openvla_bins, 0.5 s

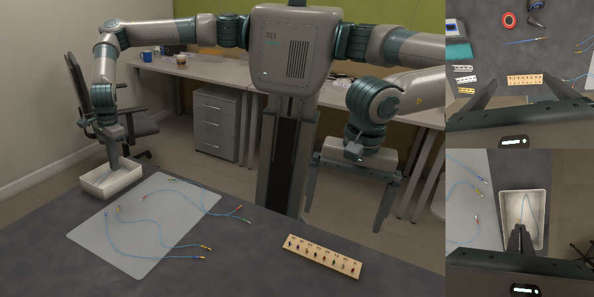R -379 62 1088, -3 87 49, -73 -35 59, 5. L 252 142 659, -3 87 49, -91 -23 35, 128. Camera 659, 2 -87 -49

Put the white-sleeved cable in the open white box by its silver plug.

134 145 146 129 123 125 0 128 128 128 128 128 128 255
